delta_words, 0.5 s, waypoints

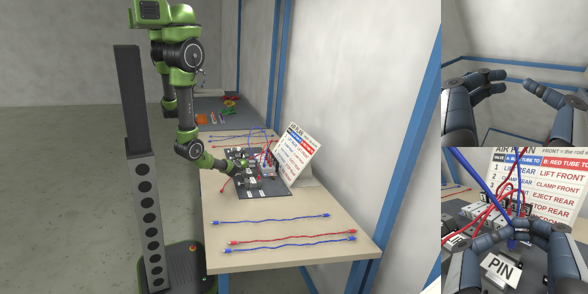R 213 693 1354, 84 16 52, 54 -18 -82, 0, tips 0 -9 128, 12 5 130, -12 6 130. L -104 263 1864, 96 -21 19, 20 97 10, 24, tips 0 21 129, 12 -20 130, -12 -20 130. Base. Camera 804, 0 40 91, 100 0 0

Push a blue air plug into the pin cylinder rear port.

R down 8 away 1 tipaway 0t500513491i500490495m500491494 L right 0 close 1t500500500i500500500m500500500 B500500500
